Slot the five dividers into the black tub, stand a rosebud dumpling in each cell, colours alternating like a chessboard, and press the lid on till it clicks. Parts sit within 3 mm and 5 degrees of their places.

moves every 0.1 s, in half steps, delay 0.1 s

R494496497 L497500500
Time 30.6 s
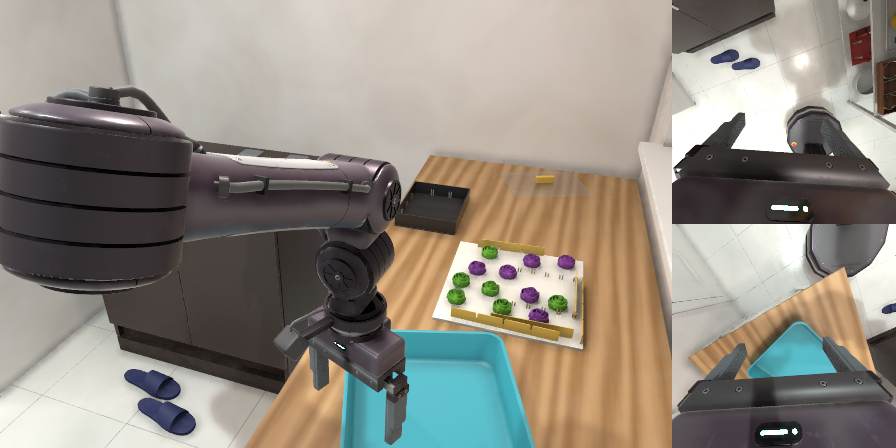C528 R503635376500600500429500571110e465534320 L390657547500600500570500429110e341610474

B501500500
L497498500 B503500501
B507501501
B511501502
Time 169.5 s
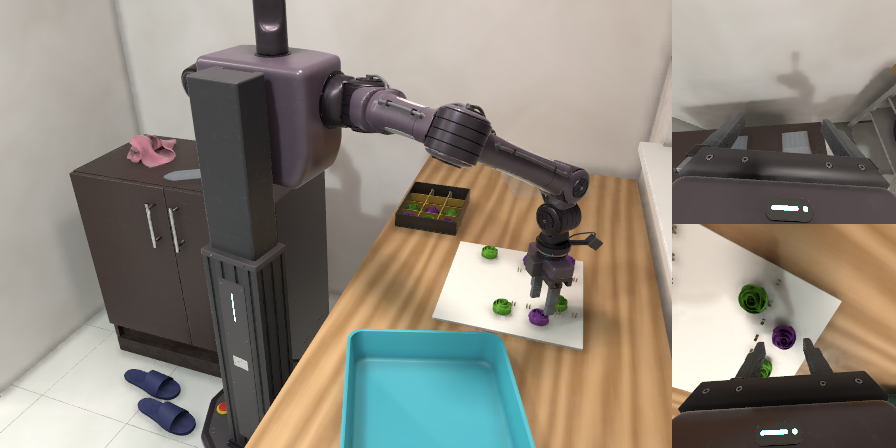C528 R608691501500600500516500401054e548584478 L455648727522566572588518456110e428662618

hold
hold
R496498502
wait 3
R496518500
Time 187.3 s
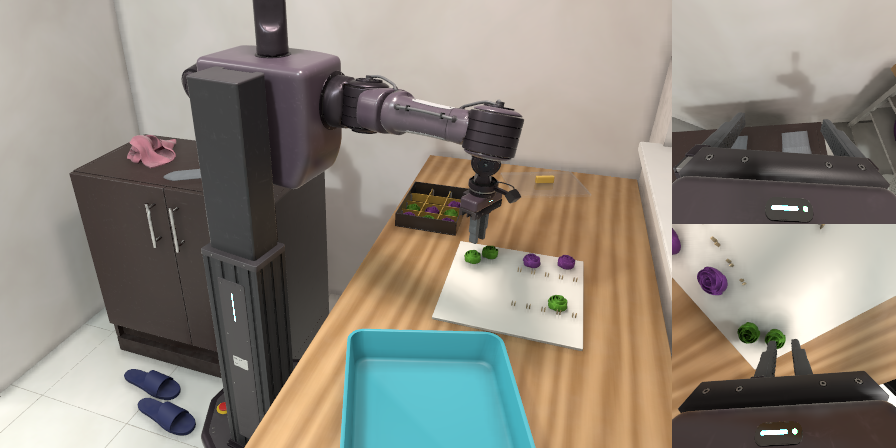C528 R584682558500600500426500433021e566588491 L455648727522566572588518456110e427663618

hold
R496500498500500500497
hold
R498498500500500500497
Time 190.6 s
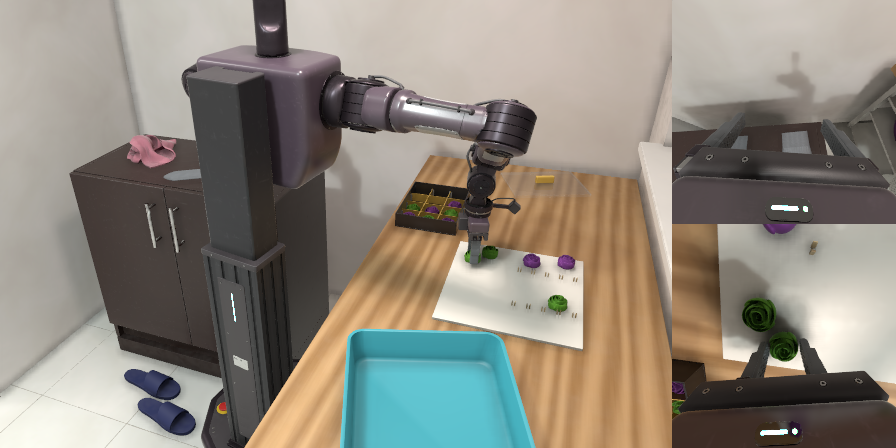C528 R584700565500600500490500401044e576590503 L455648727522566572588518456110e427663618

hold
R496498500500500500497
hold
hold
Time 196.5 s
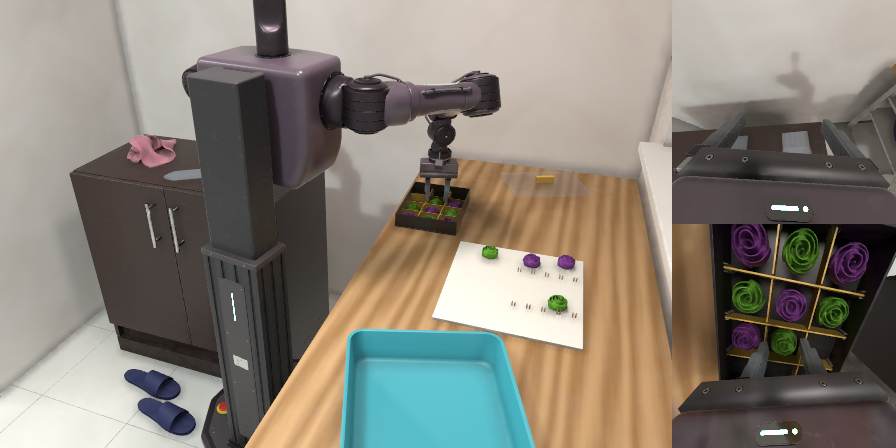C528 R573696643500600500400500510045e580595577 L455648727522566572588518456110e427663618

R518432468500496498500
R533442435500490500500e526466434
R551466409500484500500e528474411
R560490392500480500500e524490398
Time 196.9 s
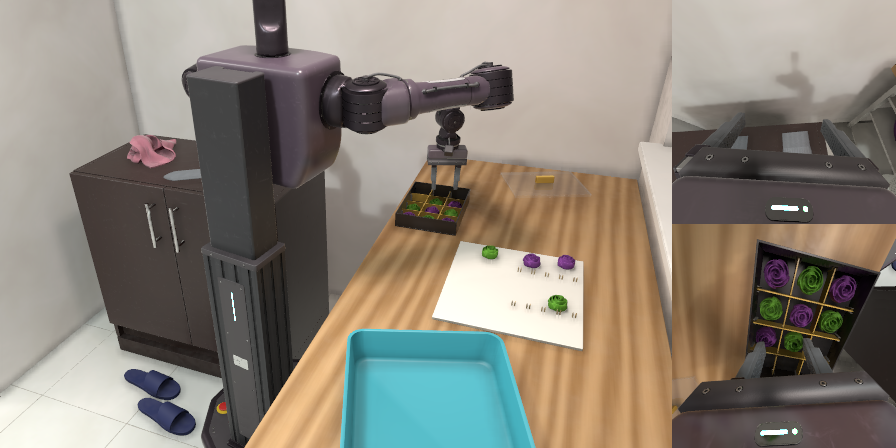C528 R578682634500600501400500504054e584588567 L455648727522566572588518456110e427663618

R563500386500480500500e514498397
R563502386498480500500
R561500386498480500500
R561498388500480500500
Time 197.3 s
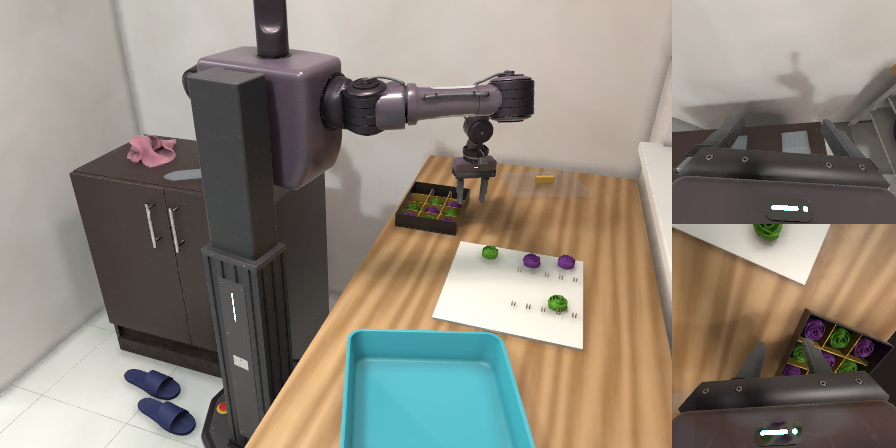C528 R591682612500600500400500491054e588587542 L455648726522566572588518456110e426663619

R561500386500480500500
R563500386498480500500
R563500386498480500500
R561500388500480498500
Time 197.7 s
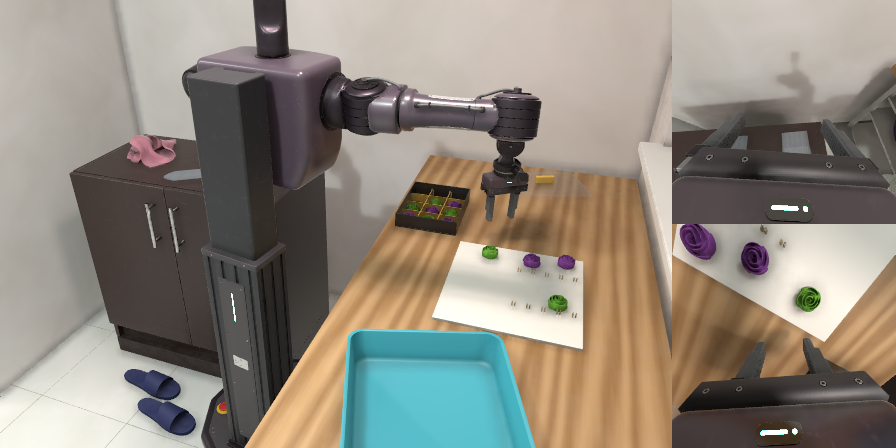C528 R607683583500600500404500473054e584590520 L455648726522566572588518456110e426663619

R559506392500480498500
R553516403498482500500
R535530436498488500500
R516540470
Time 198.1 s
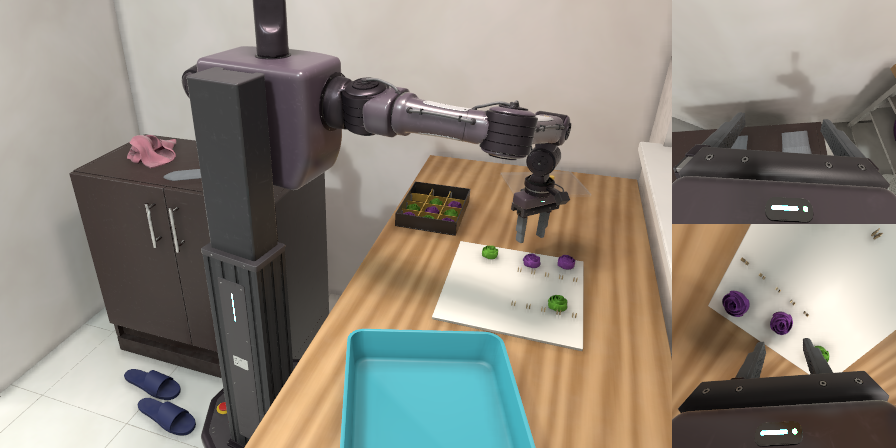C528 R620686561500600500408500460054e578593506 L455648726522566572588518456110e427663619

R503528492500498498500
hold
hold
hold
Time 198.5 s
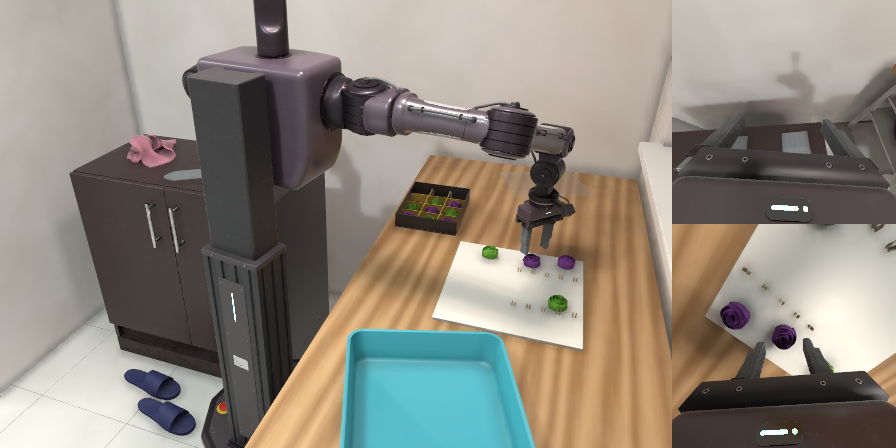C528 R621691559500600500409500459054e578593506 L455648727522566572588518456110e427663619

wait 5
R496498500
hold
hold
R498518500
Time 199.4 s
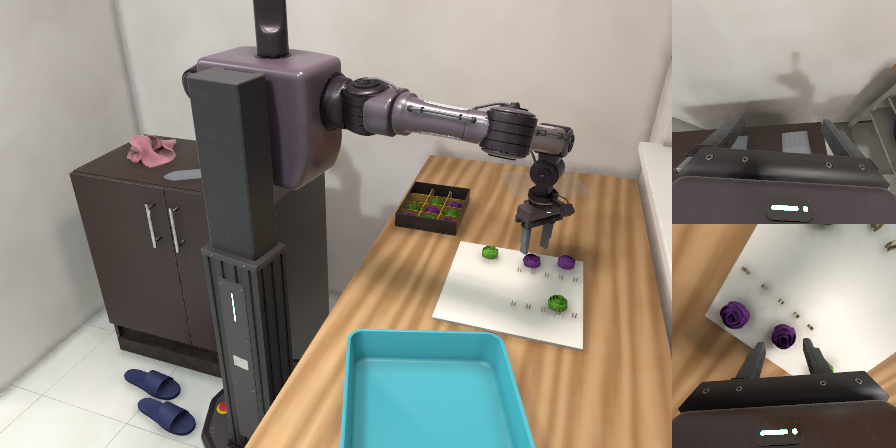C528 R621691559500600500409500459054e578593506 L455648727522566572588518456110e427663619

R496536502500500500497
R496538502
R498532500
R498518498
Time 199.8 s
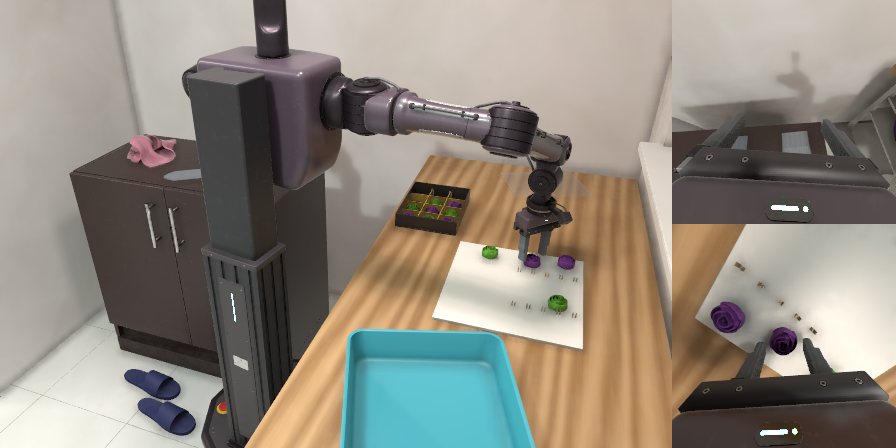C528 R621697559500600500409500459054e579593509 L455648727522566572588518456110e427663619

R496502500500500500497
hold
R498498500500500498497
hold
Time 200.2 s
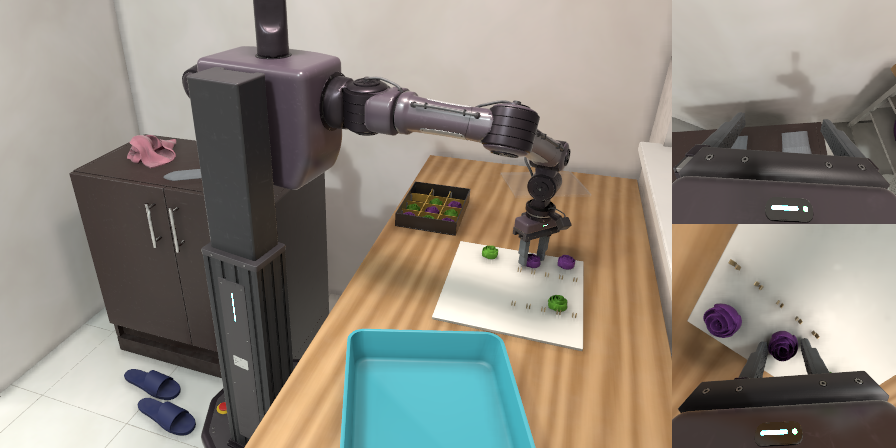C528 R621700559500600500409500459048e580593510 L455648727522566572588518456110e427663619

R498498500500500500497
hold
R498496500500500500497
hold
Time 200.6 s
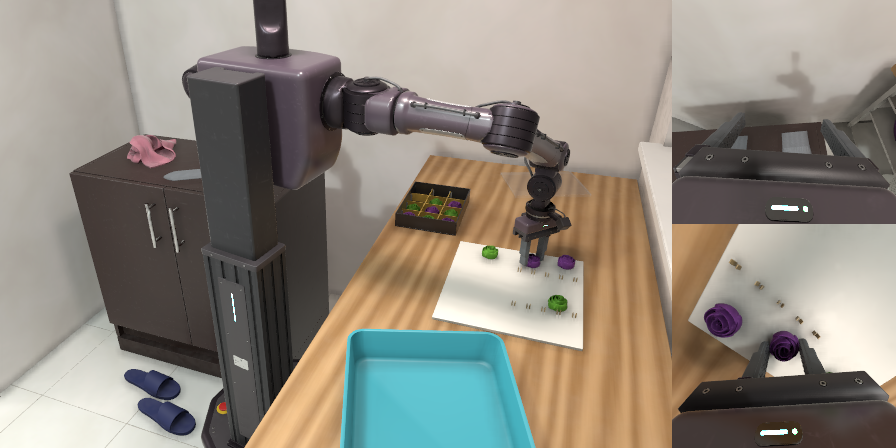C528 R621700559500600500409500459041e580593510 L455648727522566572588518456110e427663619

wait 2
R496498500500500500497
R496498500500500500496
R498498498500500500509
R498498498500500500497
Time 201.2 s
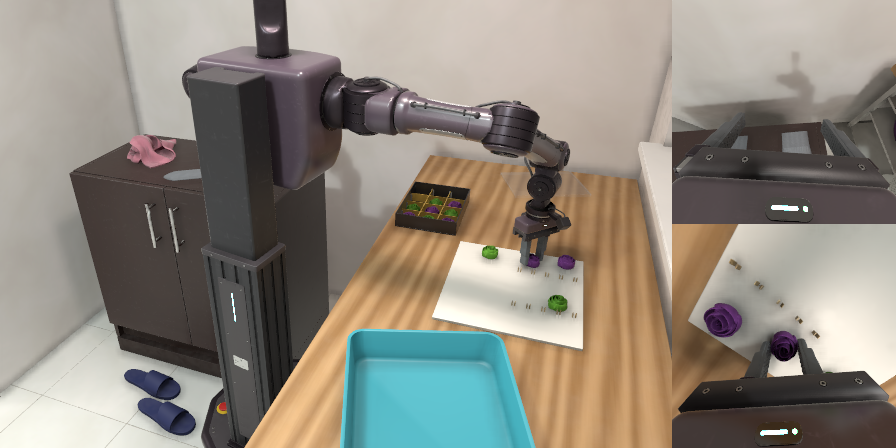C528 R621700559500600500409500459038e580593510 L455648727522566572588518456110e427663619

hold
hold
hold
hold
hold
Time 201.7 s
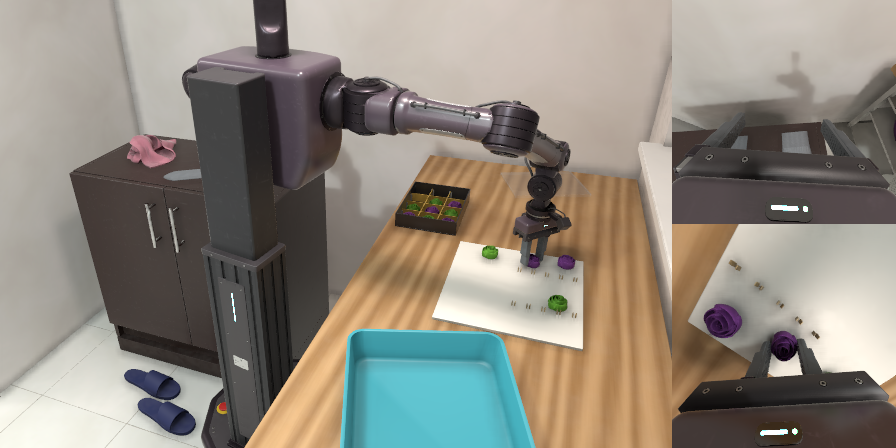C528 R621700559500600500409500459036e580593510 L455648727522566572588518456110e427663619

hold
R498468500
R496438504
R484422516
R472420535500498500500
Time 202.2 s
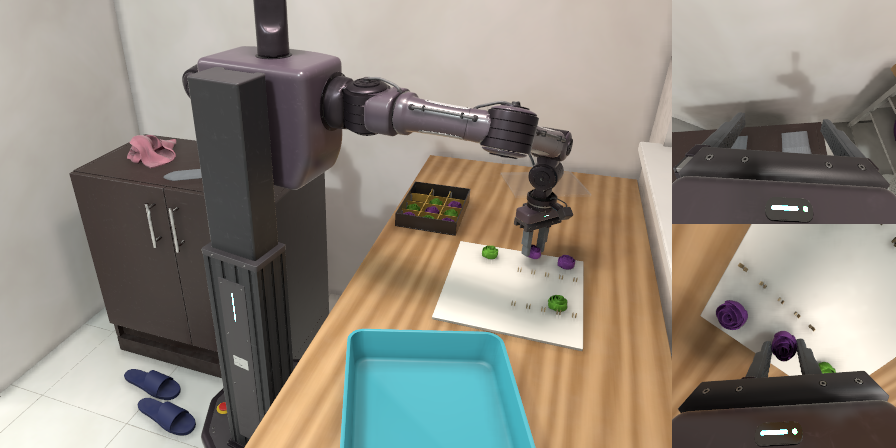C528 R620691560500600500409500459036e578593507 L455648727522566572588518456110e427663619

R452446565500494500500
R433480593500492500500
R426498604500490500500e533486564
R424500606500490500500e533478578 Le507494493
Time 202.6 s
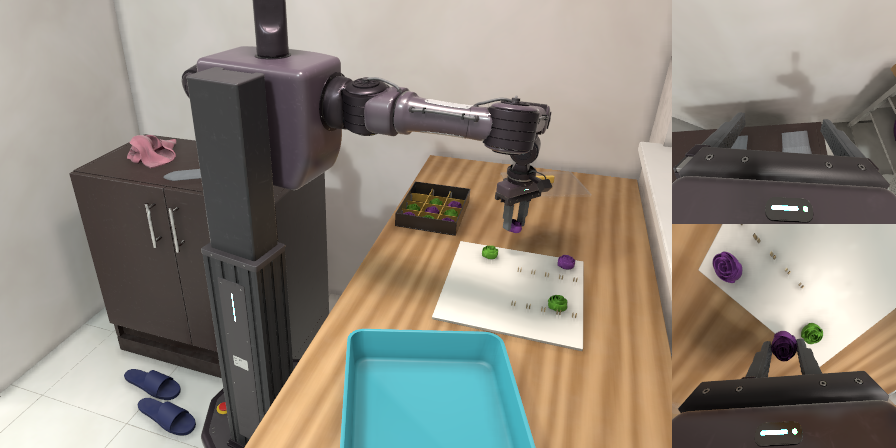C528 R609682576501600500411501455036e580592510 L455648727522566572588518456110e427663619

R424500604500492500500
R426496604500492500500
R422498604500490502500
R424500604502490500500e512488606
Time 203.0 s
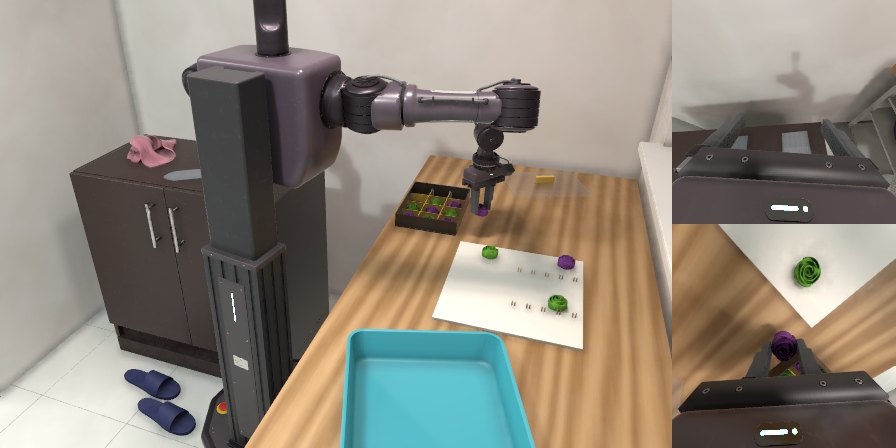C528 R593682600501600500414500449036e586588529 L455648727522566572588518456110e427662618

R426500604502492500500e503488613 Le501502506
R426498602500492500500
R426498604500492500500
R424498606502490500500
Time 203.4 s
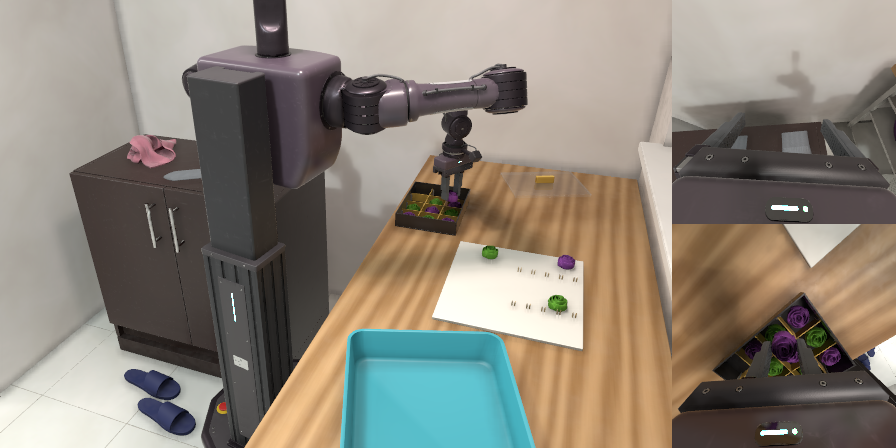C528 R576683624501600500418500443036e587586553 L455648727522566572588518456110e427663618

R424500600502490500500
R431500593500492500500e458502604
R450510569500494500500e463504580
R471520541 Le506496501
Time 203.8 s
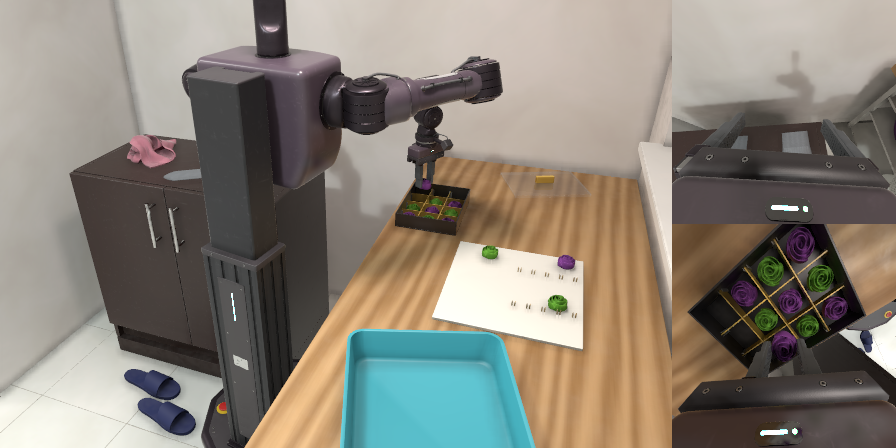C528 R561683646500600500422500438036e580587577 L455648727522566572588518456110e427663618

R488516515
hold
R500498498
hold
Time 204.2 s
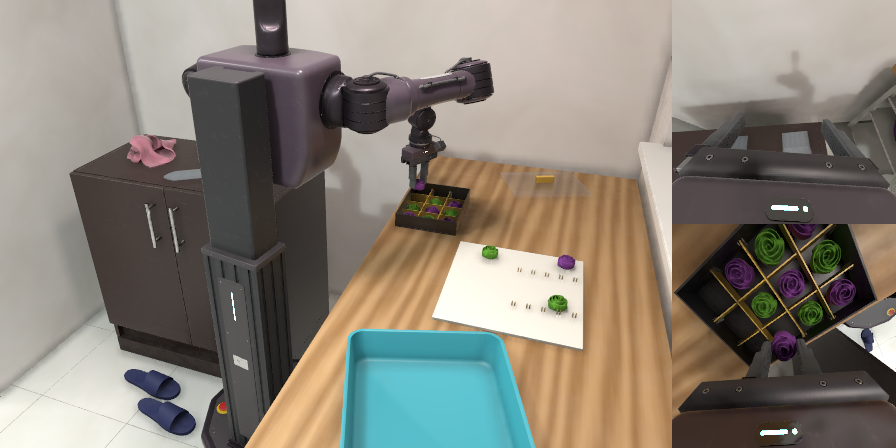C528 R559686649500600500422500437036e577589583 L455648727522566572588518456110e427663618

hold
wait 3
R500498496
R503498494
R500498496
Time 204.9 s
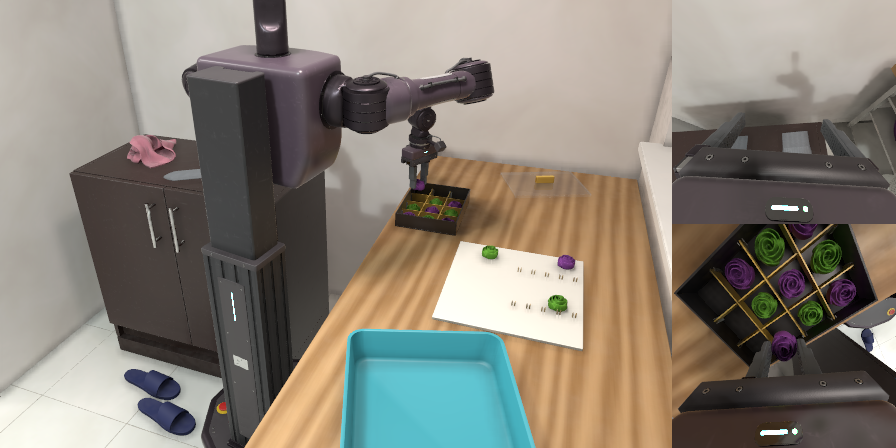C528 R559686649500600500422500437036e577589583 L455648727522566572588518456110e427663618

hold
hold
R498514500
R500528500
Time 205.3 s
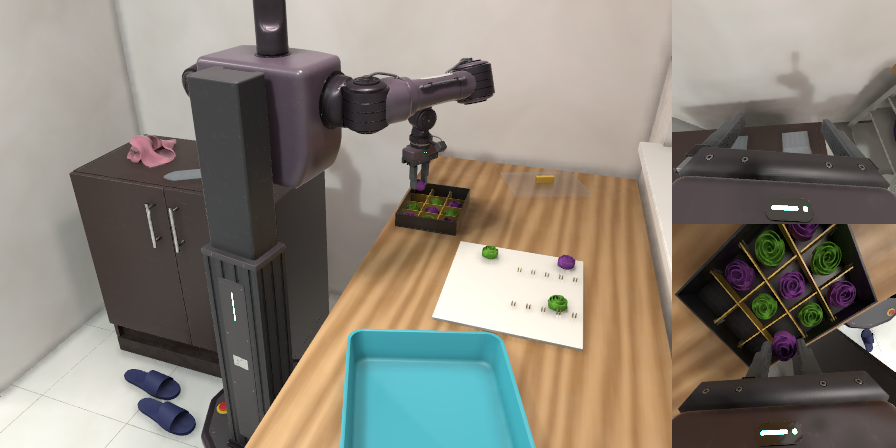C528 R559687649500600500422500437036e577589583 L455648727522566572588518456110e427663618

R500530498
R500526500
R498526498
R498522498
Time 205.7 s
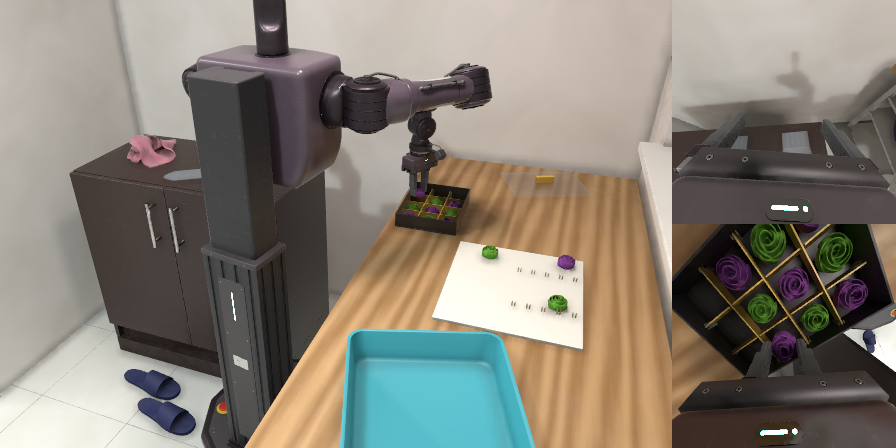C528 R559693649500600500422500437036e576592584 L455648727522566572588518456110e427663618

R498512498
hold
hold
hold
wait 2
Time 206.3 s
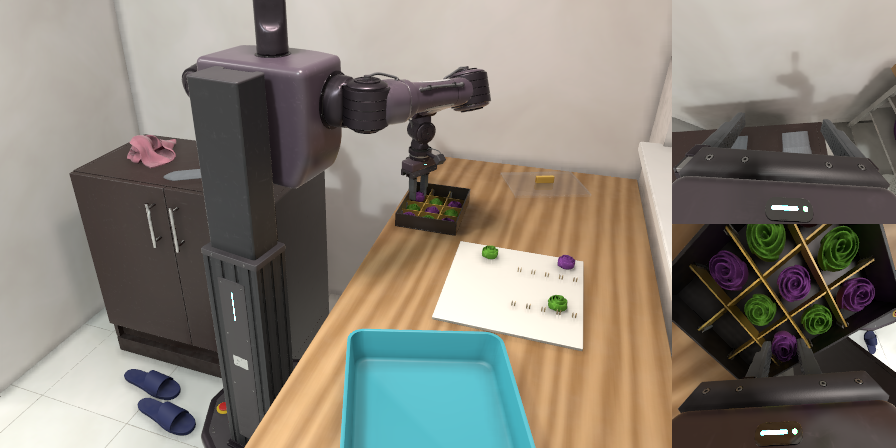C528 R559696649500600500422500437036e576594585 L455648727522566572588518456110e427663618

hold
R500498498500500500509
hold
hold
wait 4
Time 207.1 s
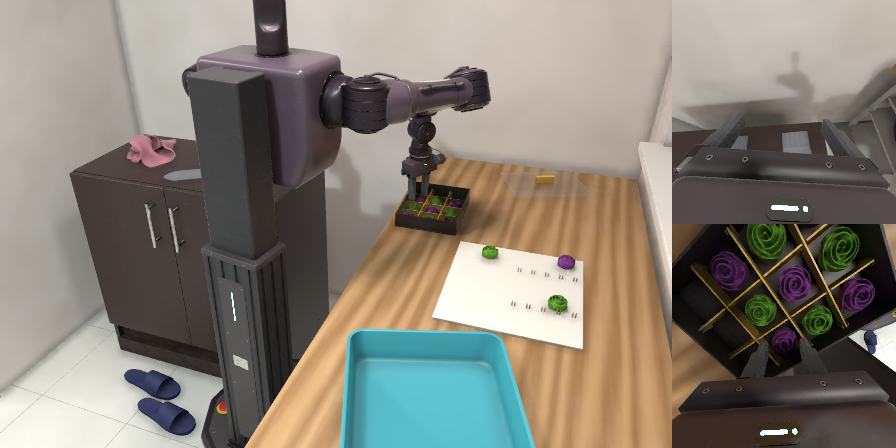C528 R559696649500600500422500437045e576594585 L455648727522566572588518456110e427663618

hold
R493476493500500500509
R484454480e510474487
R465462452e519476474
R448482428
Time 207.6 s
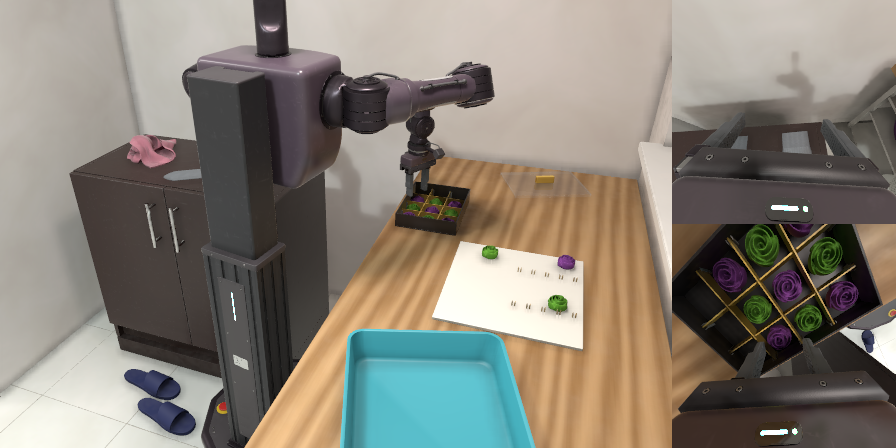C528 R557690646500600500422500437054e577591583 L455648727522566572588518456110e427663618

R451492432
R465498452
R481500476
hold
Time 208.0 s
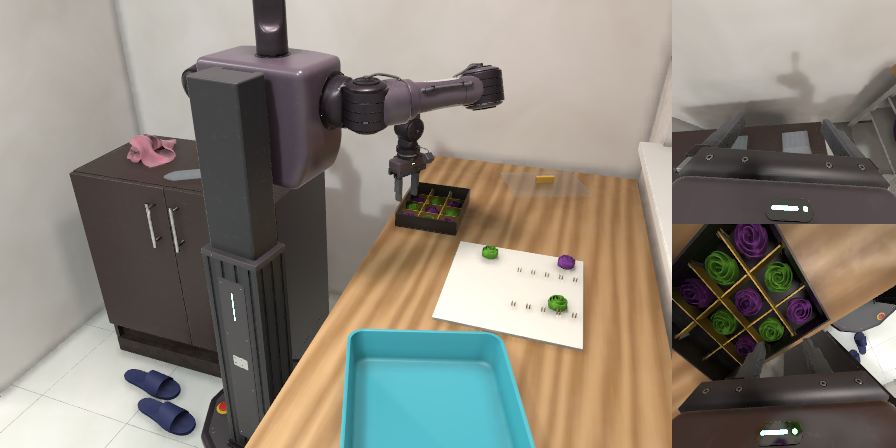C528 R548689633500600500422500437054e581590575 L455648727522566572588518456110e427663618

hold
hold
R498498498
hold
R500494498
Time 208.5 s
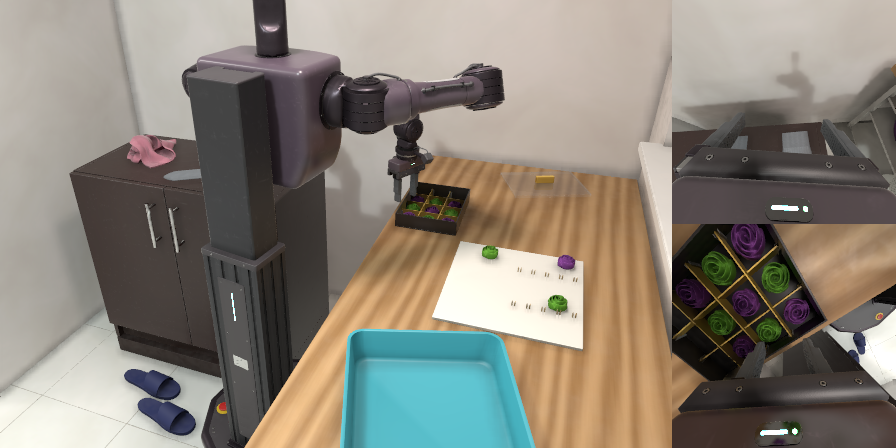C528 R547689633500600500422500437054e581591575 L455648727522566572588518456110e427663618

R505476491
R514460479500502500500
R536466450500506500500
R559482422500508500500e528488409
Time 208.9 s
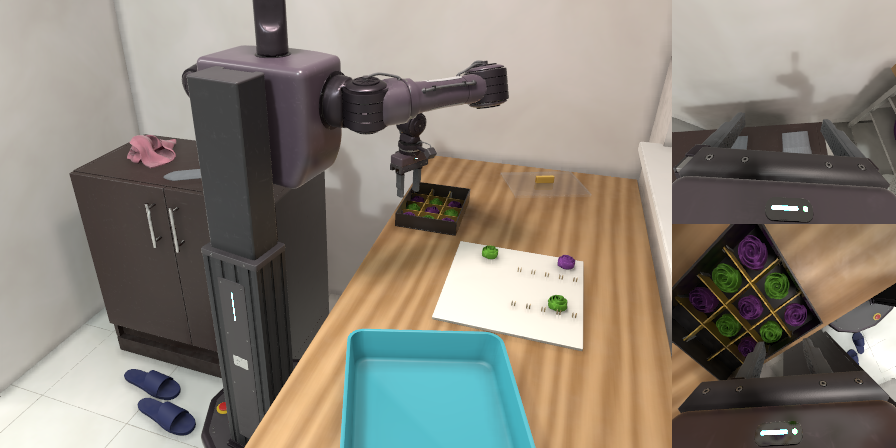C528 R550683630500600500422500438054e583588572 L455648727522566572588518456110e427663618

R571494405500510500500e524492392
R573500404500512500500
R571502403500512500500
R571500405500510500500
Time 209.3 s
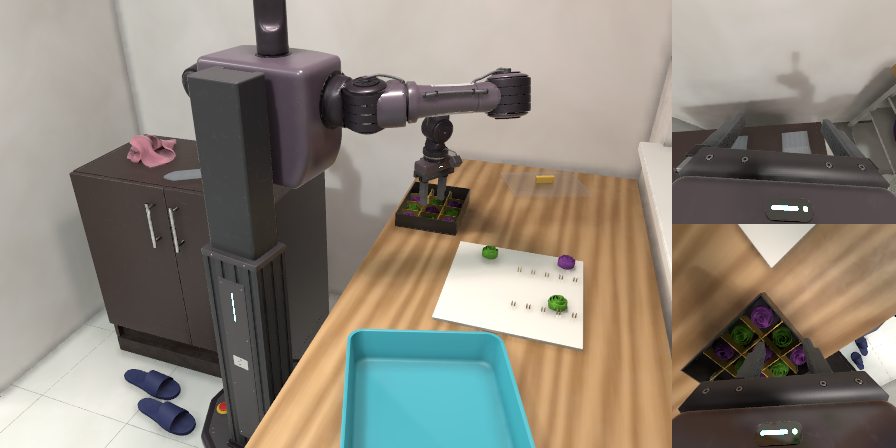C528 R566682609500600500417500445054e588587548 L455648727522566572588518456110e427663618

R571500405500510500500
R571500405498512500500
R571500407498512498500
R571502407500510498500
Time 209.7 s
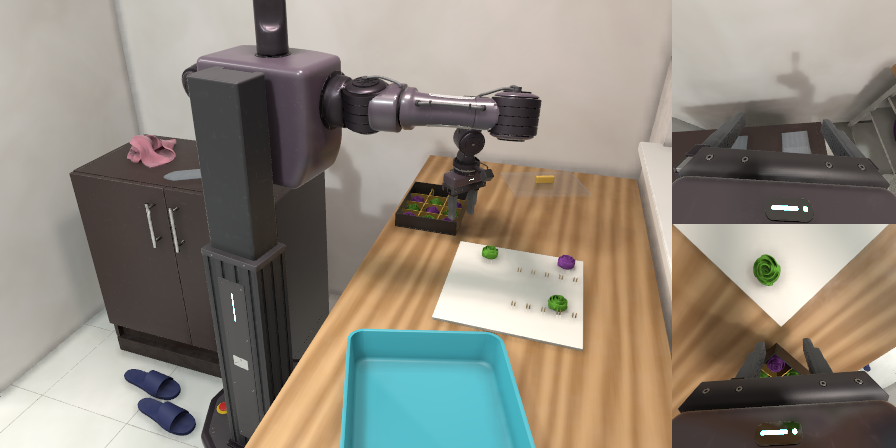C528 R582683588500600500412500452054e584590521 L455648727522566572588518456110e427663618

R566510413500510500500
R557520422500510500500
R536532450
R515538477498502498500
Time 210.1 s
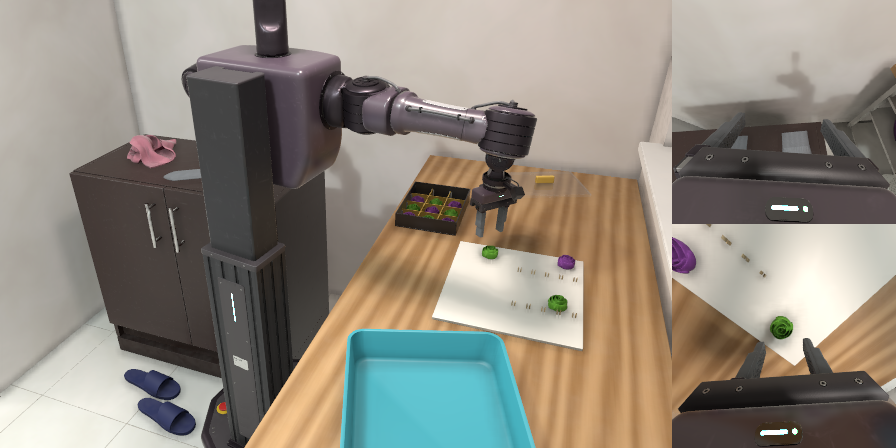C528 R596686570499600501409500459054e577592504 L455648726522566572588518456110e427663618

R502524496
hold
hold
hold
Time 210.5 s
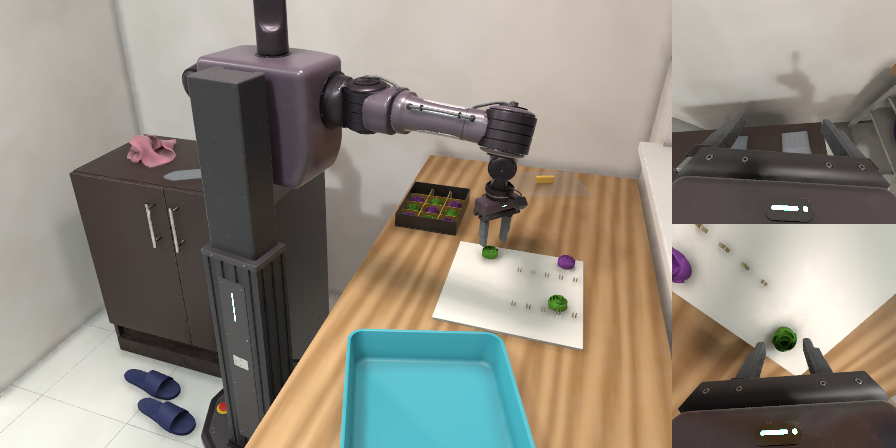C528 R597691569500600500409500459054e577592505 L455648727522566572588518456110e427662618

R498498498
hold
R498498500
hold
hold
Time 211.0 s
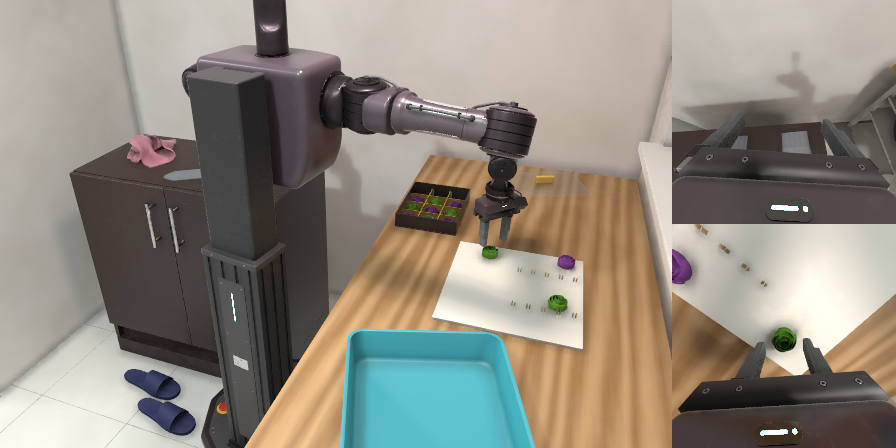C528 R598691569500600500409500459054e577592504 L455648727522566572588518456110e427663618

hold
R496498502
hold
R496498502
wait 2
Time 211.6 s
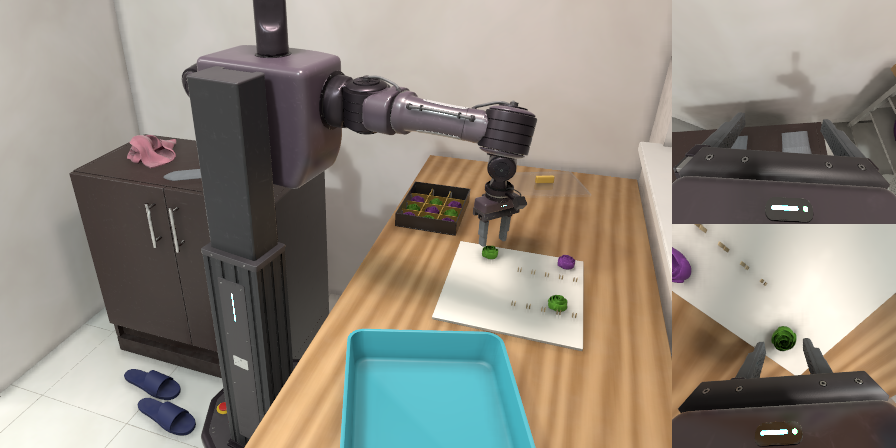C528 R597691569500600500409500459054e577592505 L455648727522566572588518456110e427663618

hold
R498516500
R498536500500500500497
R498540500
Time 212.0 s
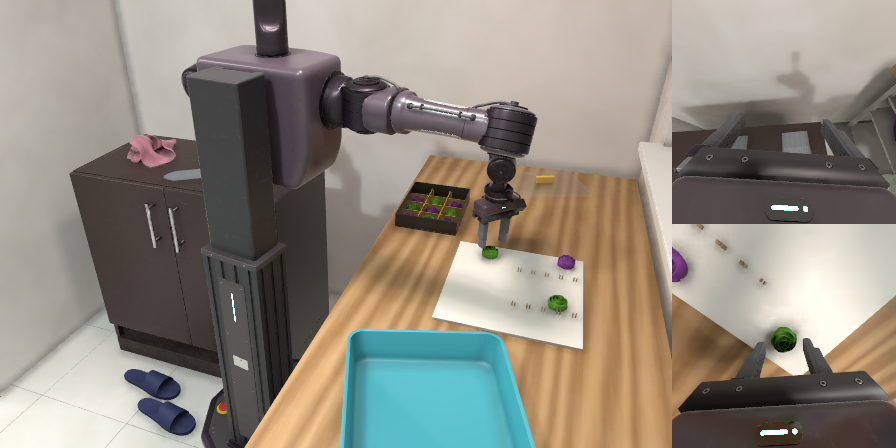C528 R597694569500600500409500459054e577592505 L455648727522566572588518456110e427663618

R498532500
R496518500
R496502500500500500497
hold
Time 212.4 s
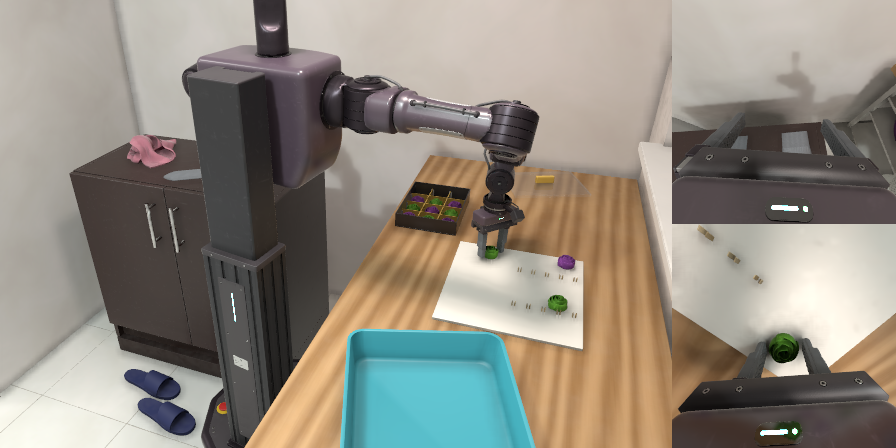C528 R597700570500600500409500459051e579592508 L455648727522566572588518456110e427663618

R498498500502500500497
hold
R498498498500500498497
hold
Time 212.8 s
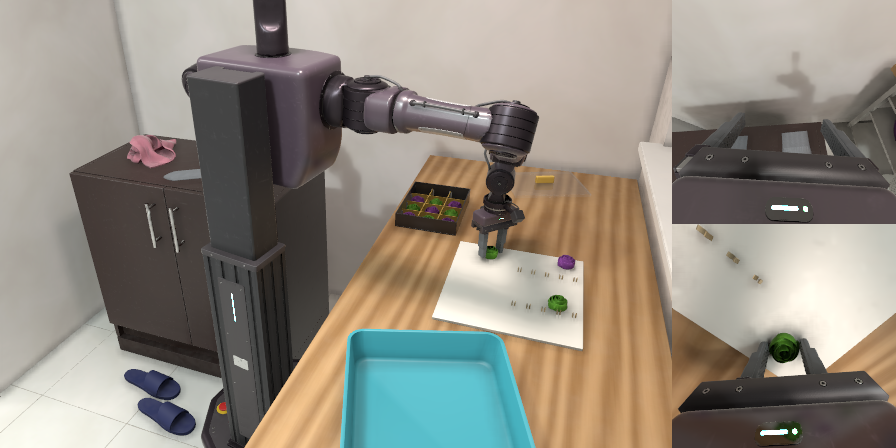C528 R597700569500600500409500459043e579592508 L455648727522566572588518456110e427663618

R498498500500500500500
R498498500500500500497
hold
hold
